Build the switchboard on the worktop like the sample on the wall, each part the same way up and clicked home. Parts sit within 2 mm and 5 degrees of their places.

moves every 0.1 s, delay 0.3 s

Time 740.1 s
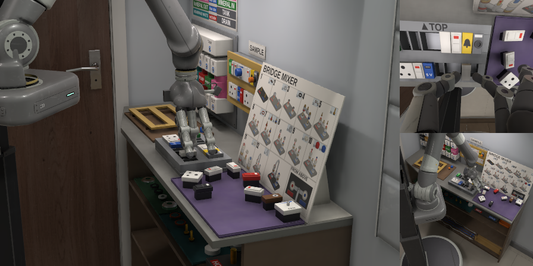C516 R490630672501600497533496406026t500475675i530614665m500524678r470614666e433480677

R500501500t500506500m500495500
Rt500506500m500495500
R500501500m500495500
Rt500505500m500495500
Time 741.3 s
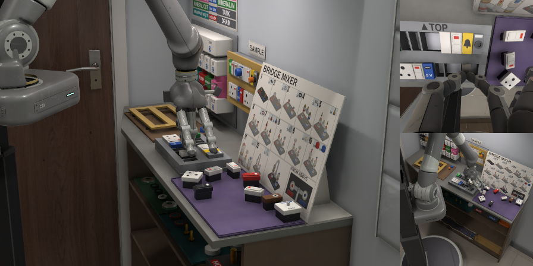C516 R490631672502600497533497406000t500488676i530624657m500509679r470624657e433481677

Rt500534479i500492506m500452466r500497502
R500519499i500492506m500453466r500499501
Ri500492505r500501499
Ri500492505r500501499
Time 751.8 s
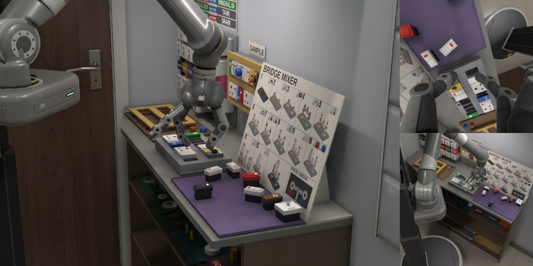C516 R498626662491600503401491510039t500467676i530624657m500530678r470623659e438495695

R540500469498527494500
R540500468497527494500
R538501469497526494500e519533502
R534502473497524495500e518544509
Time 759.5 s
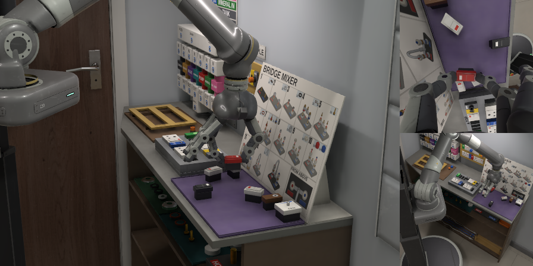C516 R520628638497600499401497488038t500468675i530616664m500529677r470613667e453508687

R469500543500494501500i500492505m500471490
R470500543500495500500t500519494i500492505m500472490
R470500543500495500500i500491504
R470500544500495501500
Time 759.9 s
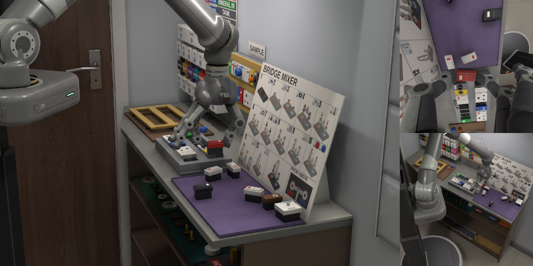C516 R509623654497600499402497481038t500468675i530607670m500529677r470609670e440499696

R470501543500494501500t500518495i500495502m500473491r500499500
R471502541500494501500e469496517
R474504538500495501500r500498501
R484509525m500474491r500495503
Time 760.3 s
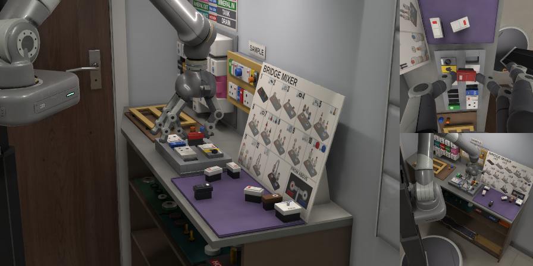C516 R494623676497600499404497472038t500468675i530595676m500529677r470608670e425494704

R493512510
R498511501
R500509500501500500500
R500505500t500517495m500475491r500498501
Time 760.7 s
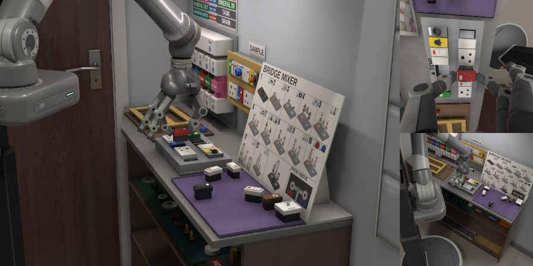C516 R484626689497600498406496466039t500468675i530594676m500529677r470604672e414493710

hold
hold
hold
hold
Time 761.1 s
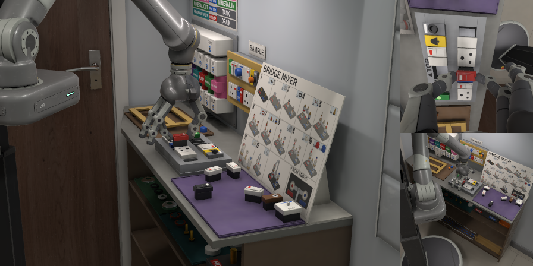C516 R484629689497600499406497466039t500468675i530594676m500530677r470601674e415495711

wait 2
R499504500499500500500
R499508501
R500509501
R501509500
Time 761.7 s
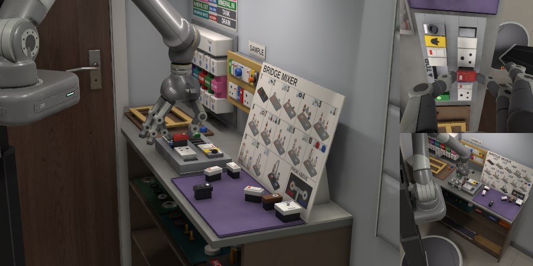C516 R484629689497600499406497466039t500467675i530594676m500530677r470601674e415495711

R500510500
R499510500
R499507500
Rt500518495m500473491r500499500
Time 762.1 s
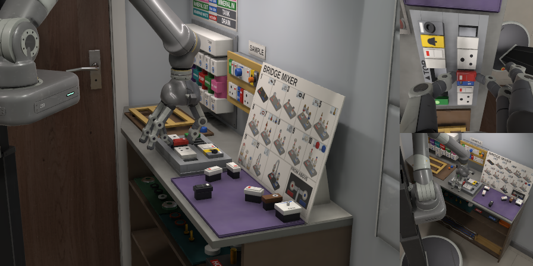C516 R484634689497600498406496466039t500468675i530594676m500530677r470601674e417497713

Rt500519494m500472490
Rm500471490r500498501
R500502500499500501500t500514496m500478493
R500501500t500505499m500492498r500499500
R500500500500500500500t500499500m500501500r500501500
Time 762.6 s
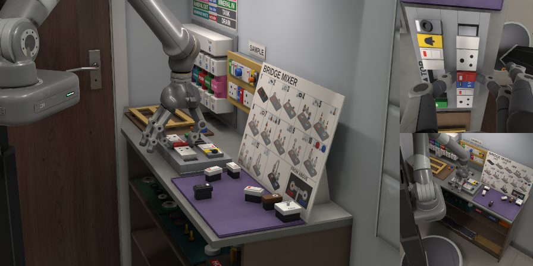C516 R484635689497600498406496466039t500468675i530594676m500529677r470600674e418499713

Rt500498500m500502500
R500497499t500497500m500502500
R500486499499500502500
R498476499499500505500t500498500m500501500
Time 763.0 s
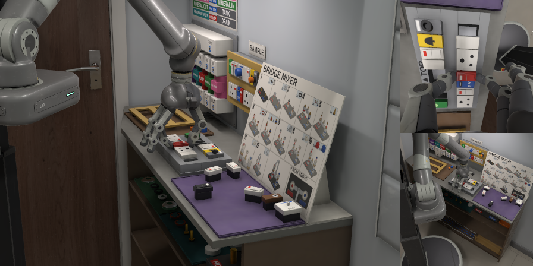C516 R484635690496600497406496466041t500467675i530594676m500531677r470599675e418499713

R486480495498500507500t500499500i500509496m500501500r500507496
R476490490498500509500t500499500i500519490m500502500r500515490
R479499493499500507500i500520489r500516489
R489506496499500504500i500517489r500515489
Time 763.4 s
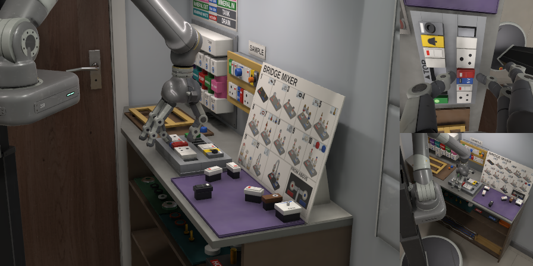C516 R484630689493600497406492466045t500464675i530594676m500533677r470600675e416496712

R496513498i500512490r500511491
R499516499t500499501i500508493r500508493
R499520500i500506495
R497523499t500494503
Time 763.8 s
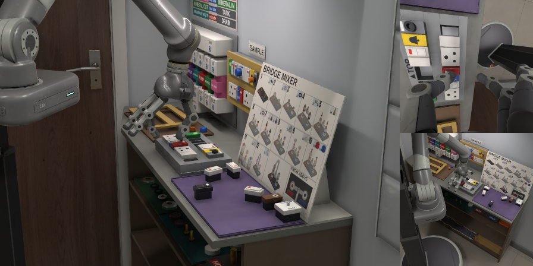C516 R476628686484599494407483466048t500464675i530615665m500534678r470616664e415495711

R496520499t500492503
Rt500489505
Rt500487506
Rt500485506
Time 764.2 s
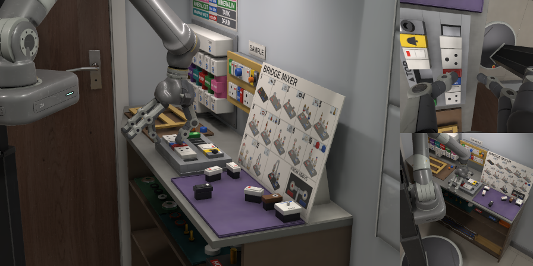C516 R477632686486599495407486466042t500469673i530624658m500535678r470623658e417497712

R494516498t500480506m500504500
R493507498t500478506
R492498498t500476506
R495492499t500478505i500500499
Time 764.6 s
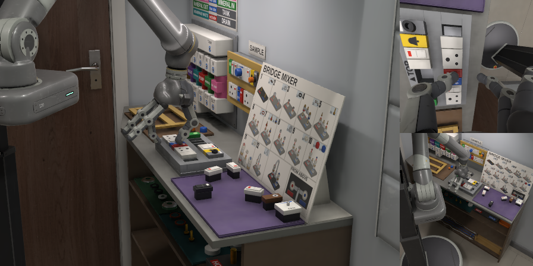C516 R477632686489599496407488466041t500470672i530624657m500535678r470624657e417496712

R501489498t500482503r500501500
R510489488499500502500t500497500i500501499
R518491476t500509498i500503497
R525495466500500500500t500513497i500503497
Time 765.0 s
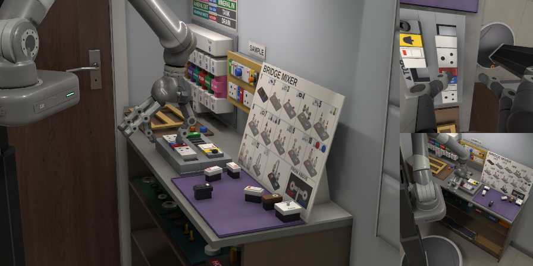C516 R475630686486599495407485466063t500452678i530624658m500538678r470624657e415495711

R529499461501501499500i500505496
R531500460501503498500
R531500459500507498500i500505496
R531500459500517498500
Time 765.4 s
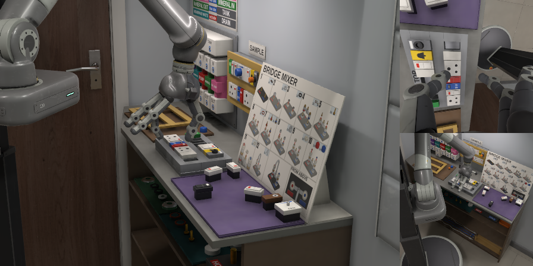C516 R482626677485599494407483466062t500453677i530621661m500538678r470625657e421495707

R531501459500526498500
R531500458500529498500
R531500459500530498500
R531500459500530498500
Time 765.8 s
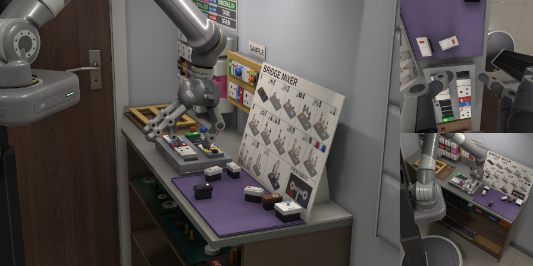C516 R496626659486599497403486479057t500458676i530624657m500538678r470625657e436499700

R531500459499528498500
R530500459499519498500
R530500459500509498500
R531500459500502498500
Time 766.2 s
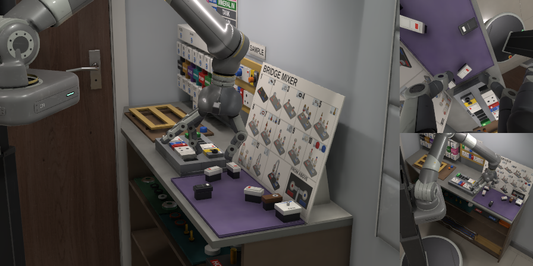C516 R510626641488599503404487524057t500459676i530625657m500538678r470625657e451508692

R530502460499500498500
R525511467499500498500
R519521476
R510522487
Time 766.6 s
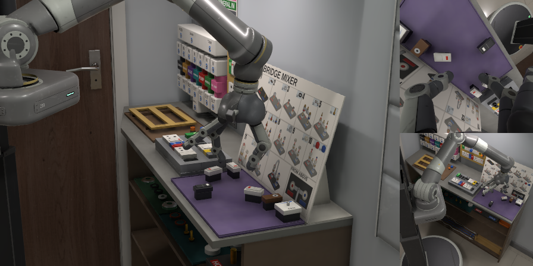C516 R522626625490599505410489542057t500459676i530625657m500538678r470625657e463516679

R503516496
R500508501
hold
R500501501500500499500
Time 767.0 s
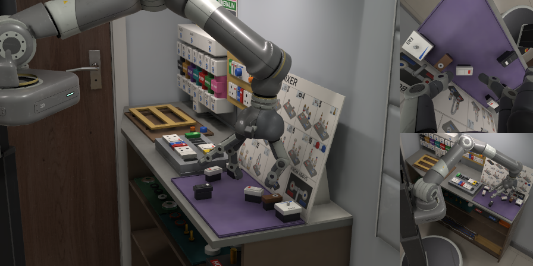C516 R532633612491599504410490542057t500459676i530625657m500538678r470625657e470525669

hold
hold
hold
hold
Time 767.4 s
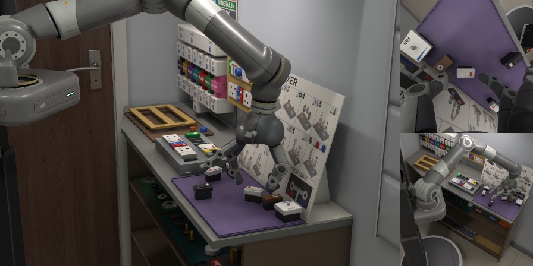C516 R532635612492600504410491542057t500459676i530625657m500538678r470625657e470526669

R499509500t500505500m500496501
R499516500
R500513500t500505500m500496500
Rt500505500m500495500
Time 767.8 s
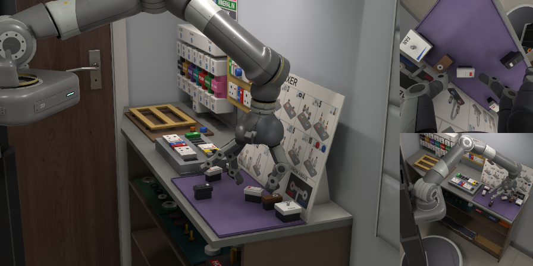C516 R532635612492600504410491542057t500459676i530625657m500538678r470625657e470526669

Rt500505500m500495500
R500497500t500503499i500499501m500495499
R500484500t500515496i500496503m500477493r500496504
R498469501500498500500t500527491i500493506m500460483r500493506
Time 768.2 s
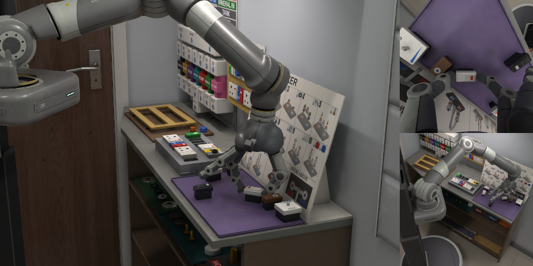C516 R532640612492600504410491542045t500464676i530625657m500533678r470625657e471529669

R491463505500491500500t500531488i500493506m500456479r500493506
R483467511500482500500t500528490i500492506m500462483r500492506e483469514
R475480521500469500500t500524492i500492506m500465486r500492506
R470493529500459501500t500521493i500492506m500469488r500492506
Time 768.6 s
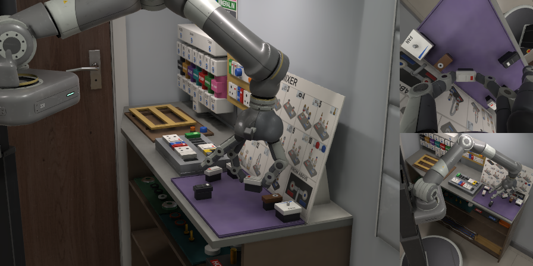C516 R532633612492600503409492541039t500467675i530621660m500529677r470622660e469524670

R470499533500455501500t500519494i500492505m500472490r500492505
R472500534500455501500t500518495i500492505m500474491r500492505
R474500535499455501500t500517495i500493504m500475492r500493504
R476500535500455501500i500493504m500476492r500493504
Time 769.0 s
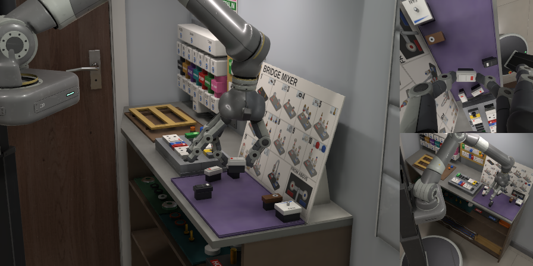C516 R522624621492600500400492499038t500468675i530612667m500529677r470612667e460509677

R478500536500455501500t500516495i500494503r500494503
R480500536500455500500t500516496i500495502m500477493r500495503
R481500537500455500500t500515496i500496502m500478493r500496502
R483500537500456501500i500496502r500496501
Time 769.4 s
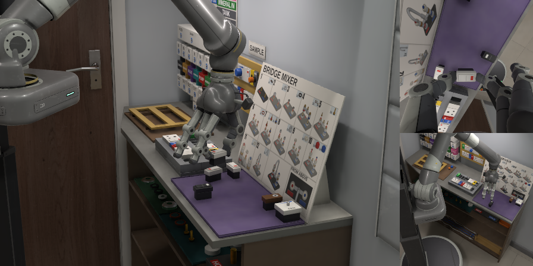C516 R510624636494600494424492435039t500467675i530603672m500529678r470603672e448496682

R485500537500456501500i500496502m500479493r500498501
R487500538500456501500t500514496i500497501r500498501
R488500538501456501500m500480494r500498501
R490500539501455500500
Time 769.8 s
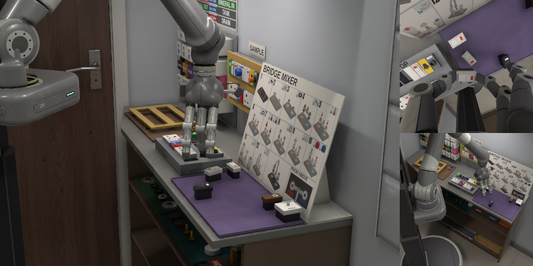C516 R501624654500600491492491401039t500467675i530597676m500530678r470596676e437486682

R492500539501455500500
R494499540500455500500
R495500541500456500500
R497500541501456501500
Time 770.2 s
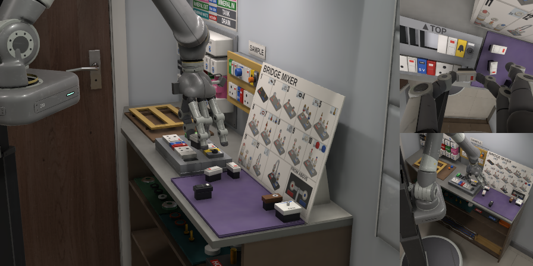C516 R496624671505600493557491419039t500467675i530594676m500530678r470595677e430480680

R500500541501456501500
R503500542501456500500
R505502540501459500500
R508504535501465500500
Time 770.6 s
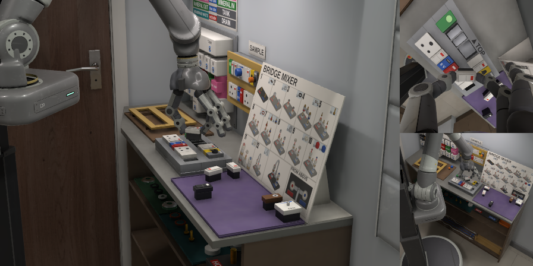C516 R494624687508600497593491465039t500467675i530594676m500530678r470594677e428478678

R506508522501479500500e510510505
R503512509500492500500e507509507
R500511502500498500500
R501509499
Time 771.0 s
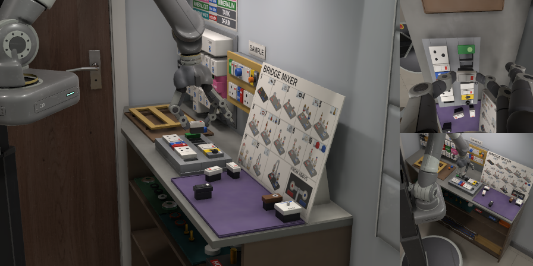C516 R497625705508600503595492530039t500467675i530594676m500530678r470594677e433480677

R501505499
hold
hold
hold
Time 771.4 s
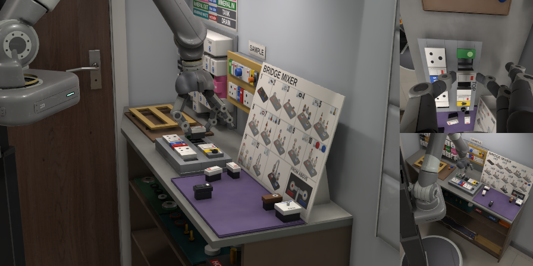C516 R497630706507600503594492534039t500467675i530594676m500530678r470594677e435483679

hold
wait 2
R500503499
R500507498501500500500
R500509499
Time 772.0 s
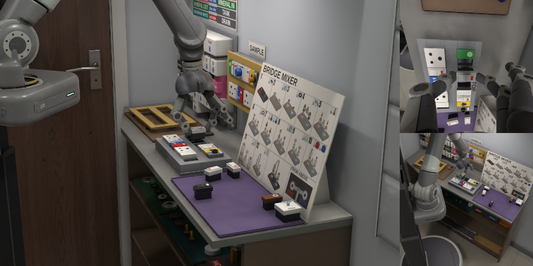C516 R497630707508600503594492533039t500467675i530594676m500530678r470594677e436484679

R500509499
R500509500
R500508500
R500506500
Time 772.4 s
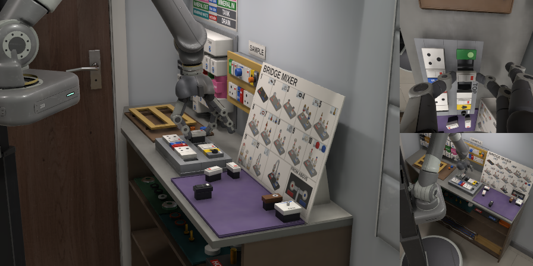C516 R497633706508600504594492533039t500467675i530594676m500530678r470594677e437485679

R500505500
hold
Rt500514496m500478493
Rt500513497m500480494
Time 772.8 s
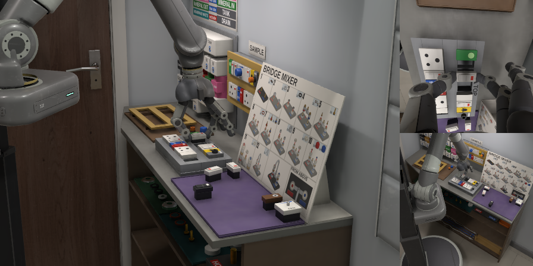C516 R497635706508600504594491533039t500467675i530594676m500530678r470594677e439486680

R500502500t500506499m500491498
R500501500t500499500m500501500
R500500500t500498500m500502500
R500500500t500497500m500502500
R500491500499500502500m500502500
R500480500498500505500
R492479497497500509500i500504498m500502500r500504498
R480487493495500512500i500516492r500516491
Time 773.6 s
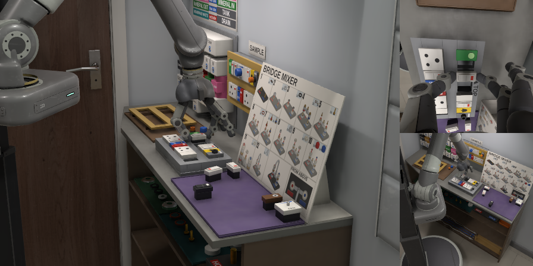C516 R497635706508600504594492533043t500466675i530594676m500532678r470594677e439486680

R480497494496500510500i500520489r500520488
R489504497498500506500t500499500i500519488r500516490
R497511499499500503500i500514490r500514490
R502517500i500511491r500510492
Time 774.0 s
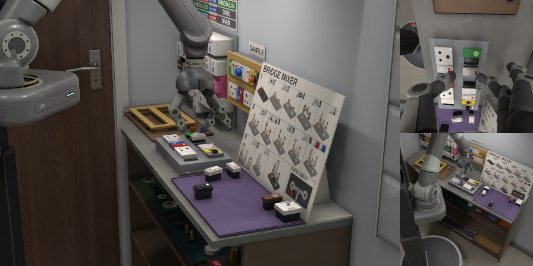C516 R493628705495600499594505534047t500464675i530600674m500534678r470599674e437484678

R502520501r500508494
R499524500m500504502r500505496
R496523499i500504497m500508505
Ri500503497m500510507
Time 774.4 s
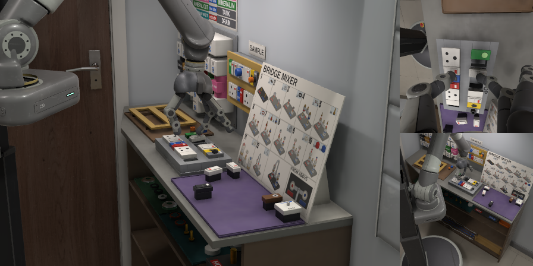C516 R491631704491600497594509533044t500464675i530621660m500531676r470619661e439487680

Rt500500501m500512508
Rm500514508
Rt500498501m500518509
R494510498t500496501m500523509
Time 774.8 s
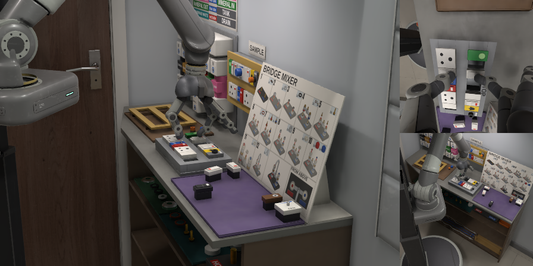C516 R492633705493600498594508533041t500463675i530623658m500528673r470624658e441488680

R494500498t500495501m500525509
R496494499t500497500i500501499m500526507r500501499
R500491500m500524504
R505489493499494501500m500518501
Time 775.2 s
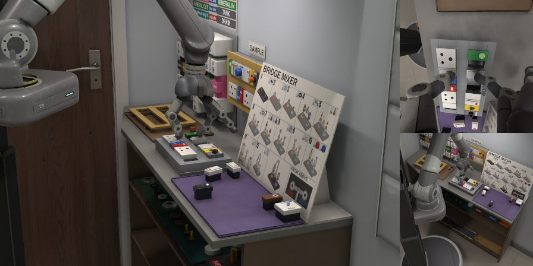C516 R492632704493600498594507533044t500462676i530624657m500529675r470624657e440487680

R509487481500485500500m500496498
R515490468501476500500m500486497
R520497458501469499500m500485497
R523501453501465499500m500491498
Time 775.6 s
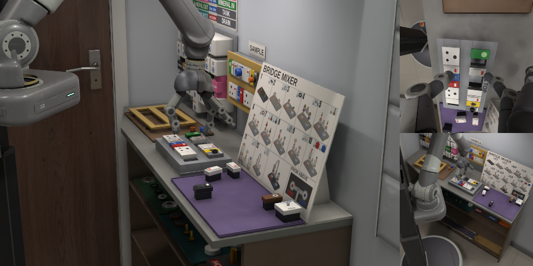C516 R491629704491600497593510534070t500459676i530625657m500553682r470625657e438485678

R523500452501463499500
R523499452502463498500
R523500452502464499500e509501467
R523500452502464499500e510503466
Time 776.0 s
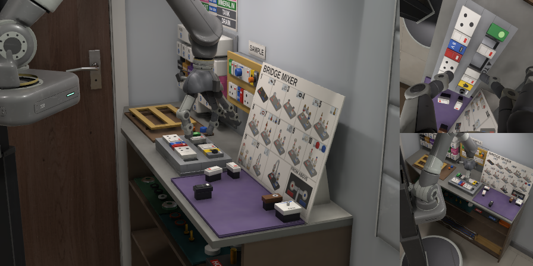C516 R500626686494600495568508573058t500459676i530625657m500540679r470625657e442484667

R523500453502464499500e510505462
R523501452502464500500e509508460
R523501451502464500500e509511459
R523500452503469500500e508512461
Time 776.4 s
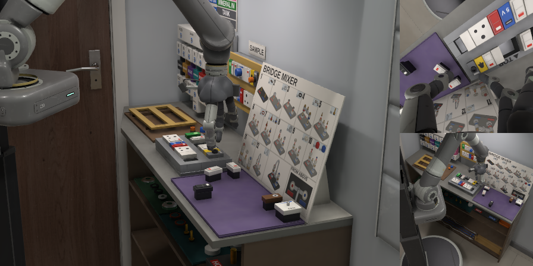C516 R511626665499600496518504598057t500459676i530625657m500539679r470625657e447484651

R523500453503475501500e508514464
R524500453502484501500e509516468
R524500452502494500500
R523500452502499500500
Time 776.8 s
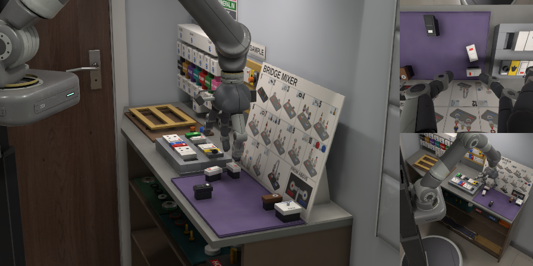C516 R521626644500600499467500594057t500459676i530625657m500539679r470625657e451488634

R523501452501500501500
R524501452501500501500
R524501453502501500500
R523500452502501500500
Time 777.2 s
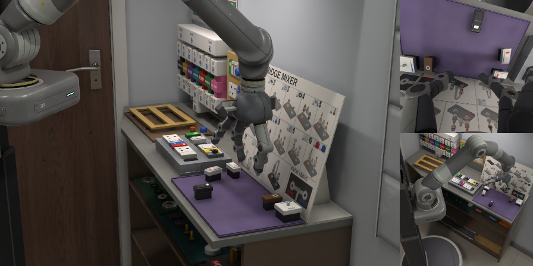C516 R530626626499600503453497588057t500459676i530625657m500539679r470625657e455496620

R523500452501500501500
R521508458501500501500
R517519466501500500500
R511522478
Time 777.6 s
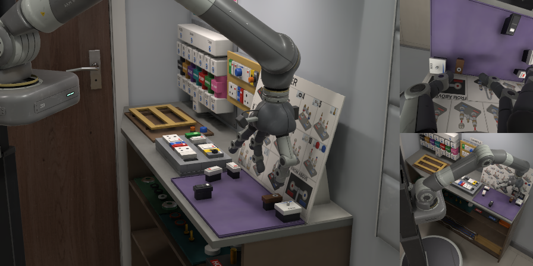C516 R542626603497600506454493588057t500459676i530625657m500539679r470625657e459508610

R505518492
R501510500
R500504502
hold
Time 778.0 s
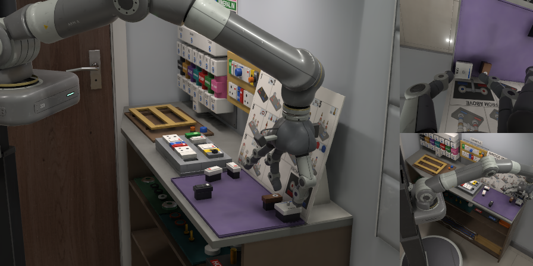C516 R550632587495600508454491588057t500459676i530625657m500539679r470625657e465524604

hold
hold
R500509500t500506500m500494500
R500516500
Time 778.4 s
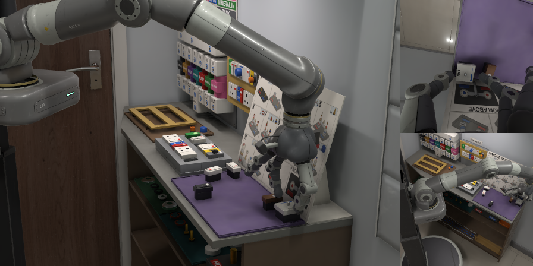C516 R550635587496600507454491588057t500459676i530625657m500539679r470625657e465526604

R500513500m500494500
R500504500t500506500m500494500
Rt500505499i500499501m500492498r500499501
R500497500t500516495i500495505m500477492r500495504
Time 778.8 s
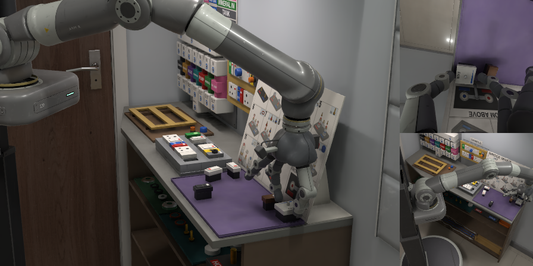C516 R550639587496600507454491588050t500462676i530625657m500535679r470625657e466528604

R500483500t500520494i500493506m500470489r500493506
R499467501t500518494i500493506m500474491r500492506
R495457505t500518495i500492506r500492506
R489458512t500517495i500492506m500476492r500492506
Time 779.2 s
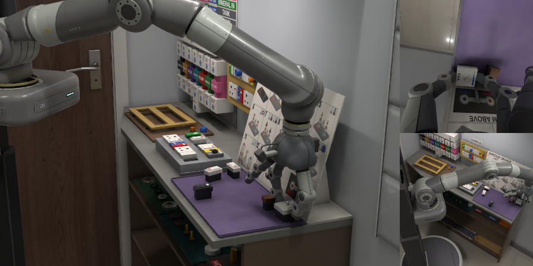C516 R550640587496600507454492588042t500466676i530624657m500531678r470624657e466528604

R480473526t500516495i500492506r500492505
R472490539i500492505m500477493r500492505
R470499546i500492505r500492505
R471500547t500516496i500493504r500492505
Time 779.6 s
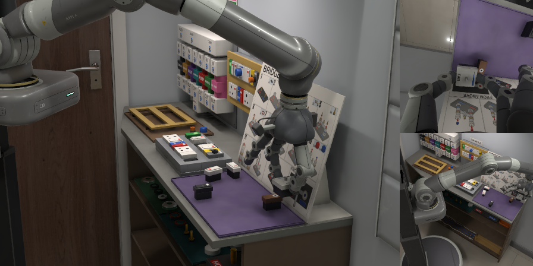C516 R548623590496600507454492588039t500467675i530614665m500530677r470614665e461516606

R472500547i500493504r500492504
R473499547t500515496i500494503r500492504
R474499548i500495502m500477493r500493504
R475500548501502501500t500514496i500496502m500478493
